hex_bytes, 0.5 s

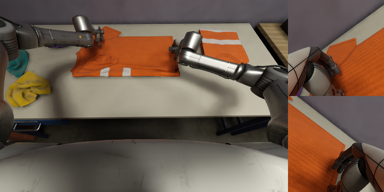R 196 564 594, -1 100 8, -2 -8 100, 37, tips 14 24 134, 25 78 135, 6 77 135, -12 78 131. L -296 562 713, 0 100 8, 5 8 -100, 37, tips 14 -24 134, 25 -77 135, 7 -78 135, -11 -78 131. Base. Head 0 62. Camera 1429, 0 89 46, 100 0 0

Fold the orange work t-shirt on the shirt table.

7B38575E384A7ED7FD9D17FE7F480080080F8008008008008008008007DD7A75EE7B480985EA107FD80F7FF8008008008007F48008007F1800800800800800800
